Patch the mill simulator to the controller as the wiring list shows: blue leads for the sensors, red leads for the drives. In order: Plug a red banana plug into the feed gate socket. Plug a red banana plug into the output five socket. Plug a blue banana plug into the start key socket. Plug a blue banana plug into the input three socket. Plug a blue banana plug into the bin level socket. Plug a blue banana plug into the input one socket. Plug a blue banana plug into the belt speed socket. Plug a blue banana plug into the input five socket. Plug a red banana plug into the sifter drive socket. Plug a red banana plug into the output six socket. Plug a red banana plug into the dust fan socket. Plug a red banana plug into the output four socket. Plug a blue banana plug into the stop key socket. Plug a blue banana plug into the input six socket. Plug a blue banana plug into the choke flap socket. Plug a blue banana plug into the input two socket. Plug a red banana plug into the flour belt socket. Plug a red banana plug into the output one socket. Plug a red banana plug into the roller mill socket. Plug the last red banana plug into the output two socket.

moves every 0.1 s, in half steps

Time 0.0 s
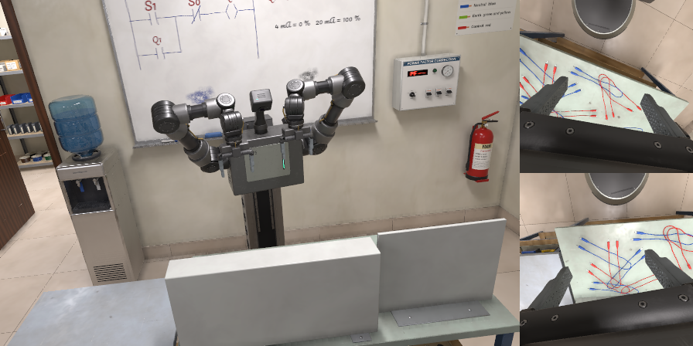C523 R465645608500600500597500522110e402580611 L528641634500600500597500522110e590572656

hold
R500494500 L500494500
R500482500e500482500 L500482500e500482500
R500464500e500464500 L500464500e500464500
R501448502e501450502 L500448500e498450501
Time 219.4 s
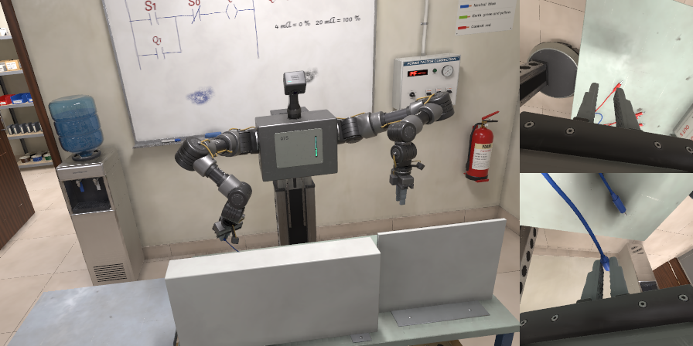C523 R444707595472582550412500452011e427610584 L627687598500600500508500400025e673600633

R581386503496596498500e438442550
R602406487496596498500e454464539
R618426471494596499500
R621442459494596499500
R621456449496596501500
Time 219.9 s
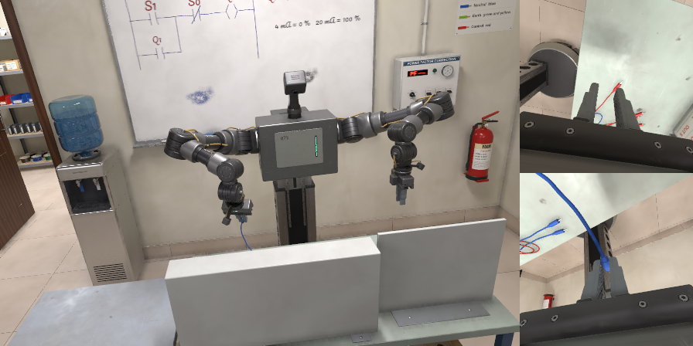C523 R470687589515585550405499530011e415602593 L628687598500600500508500400025e674600633

R621462442497598500500
R618468438497598500500
R618472434497598500500e493524498
R617478432497596500500e509520489
R616480428499598498500e520518480
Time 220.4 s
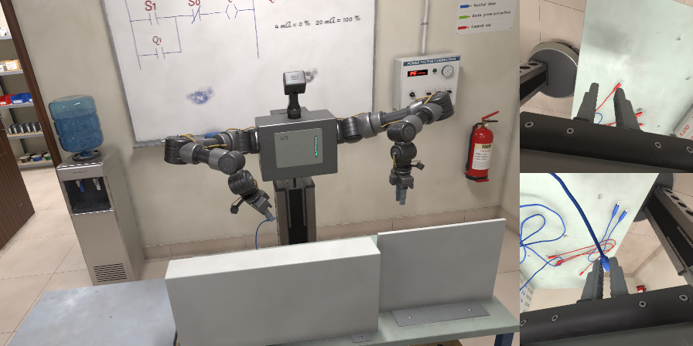C523 R498680574545587523456500590011e413608592 L627687598500600500508500400025e673600633

R612486426499596496500e533518474
R611490421499598496500e551512465
R610496420498596494500e571508458
R609500415498598494500e592502453
R604510412497598492500e613502452
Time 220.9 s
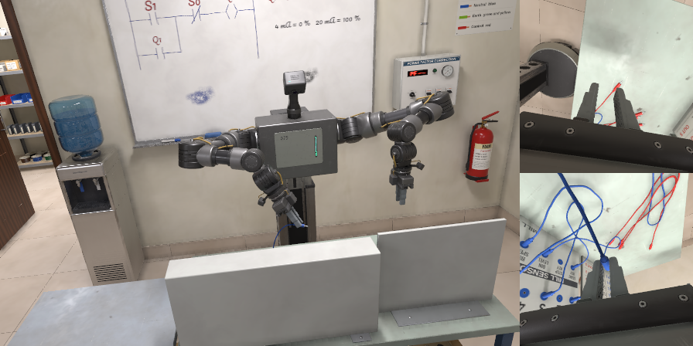C523 R524679554550585482534500594011e428610583 L627687598500600500508500400025e673600633

R602522409495598494500e636504453
R593540407492596493500e654516457
R584558404491596494500e670530465
R563580407492594496500e670548478
R544596411492588496500e663568490
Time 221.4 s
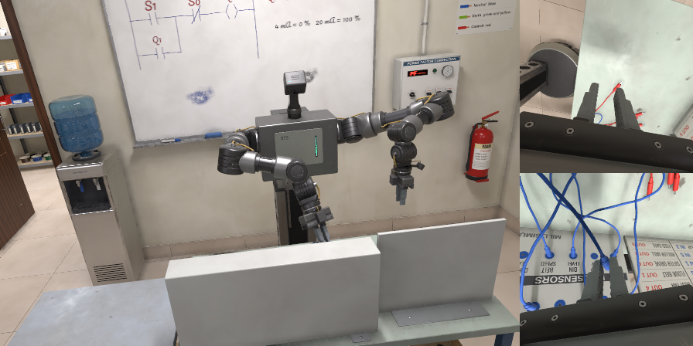C523 R543692531524582448591500541011e464616574 L628687598500600500508500400025e673600633

R525606415492578499500e638592503
R512604422492562499500e609608507
R502586434494536499500e563600511
R497562445497516500500e530570508
R495530466
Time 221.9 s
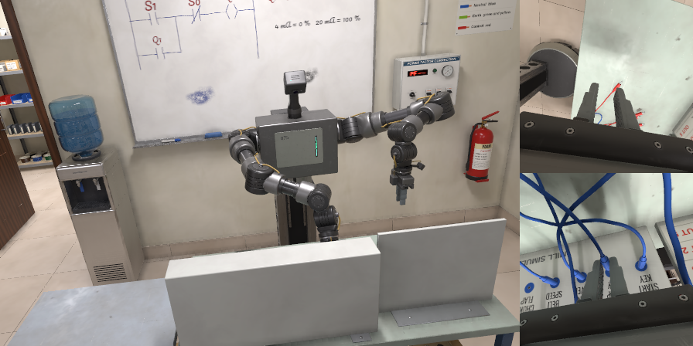C523 R545712514504580440600500506011e487637575 L627687598500600500508500400025e673600633

R498514487
hold
hold
R500500500
hold
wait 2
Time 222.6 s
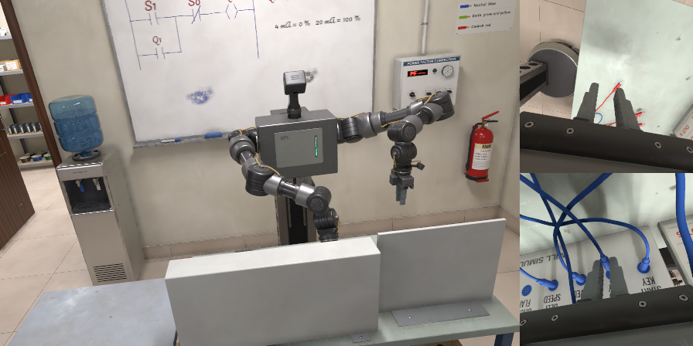C523 R545713514504579439600500506011e488638576 L627687598500600500508500400025e673600633

hold
R500498497
R501498492
R502498489498500501500
R502498489
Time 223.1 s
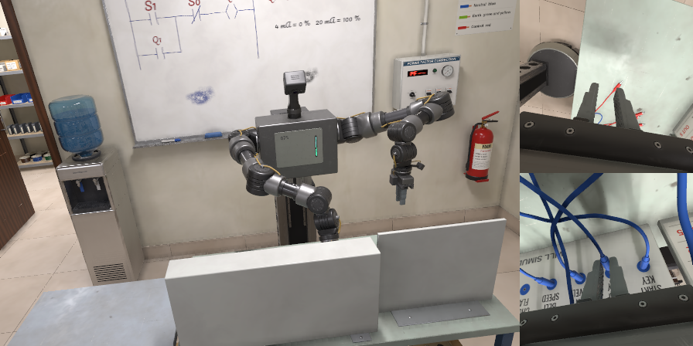C523 R546713512504579439600500506011e489638576 L627687598500600500508500400025e673600633

R499498488
R499500488499500498500
R499500488
R499500488
R501498487
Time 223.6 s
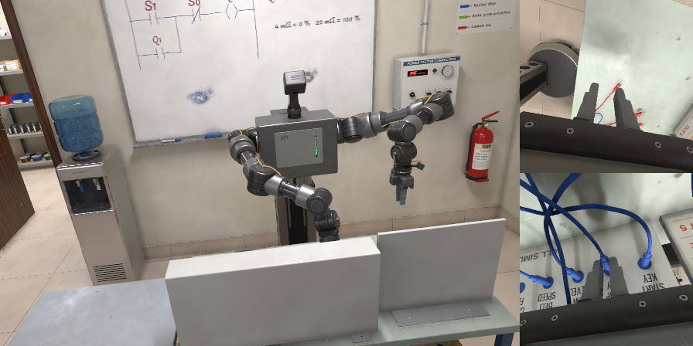C523 R546713509504579439600500506011e489639576 L627687598500600500508500400025e673600633

R502500489
R502500489
R501498487
R501498484
R500498483
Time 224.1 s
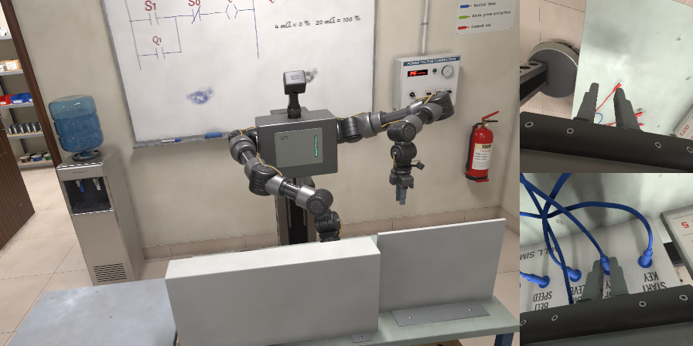C523 R546713507504579439600500506011e491639577 L627687598500600500508500400025e673600633

R500498483
R500498480
R501498477
R501500477
R500500483
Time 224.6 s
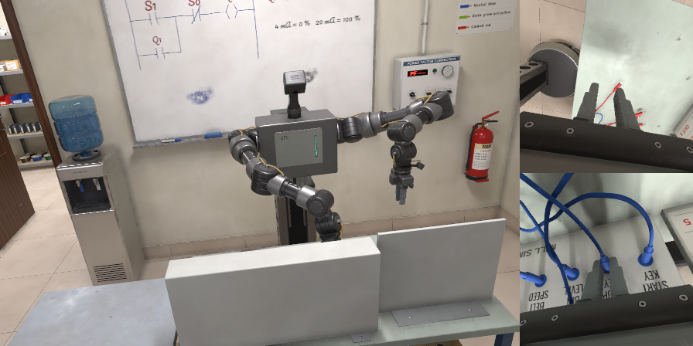C523 R546713506504580440600500506011e493639577 L627687598500600500508500400025e673600633

hold
hold
R499500486
R498498494
R498498501
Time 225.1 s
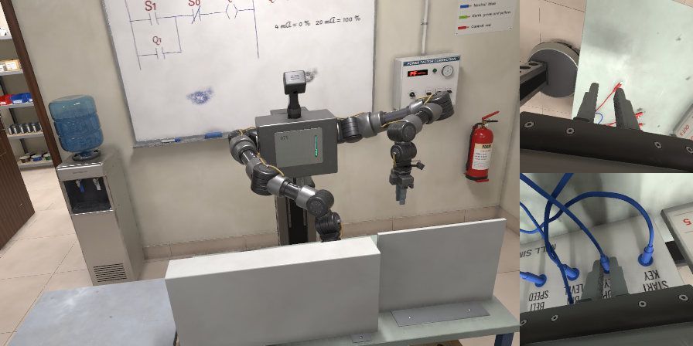C523 R546713506504579439600500506011e493639577 L627687598500600500508500400025e673600633

R498498504
hold
hold
R500498503500500500513
hold
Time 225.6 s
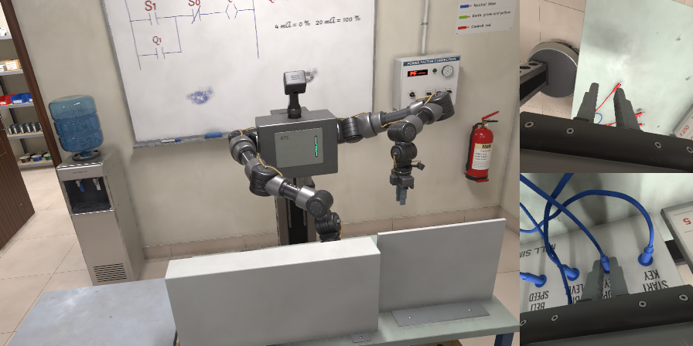C523 R546713506504579439600500506011e491639576 L628687598500600500508500400025e674600633

hold
hold
R498496504500500500504
R498478521
R496454545500498500500
